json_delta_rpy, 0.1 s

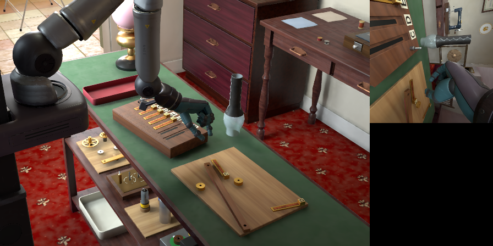R 512 -86 102, 17 -65 -74, 97 25 0, 10, tips 15 29 124, 15 65 125, 6 43 74, -10 40 66, -22 39 60. Base. Camera -311 -1161 940, 49 71 -51, 83 -56 2

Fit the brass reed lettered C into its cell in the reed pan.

{"arm": {"position": {"x": -0.2, "y": -18.5, "z": -5.3}, "rotation": {"roll": -0.8, "pitch": 0.0, "yaw": -5.1}}}
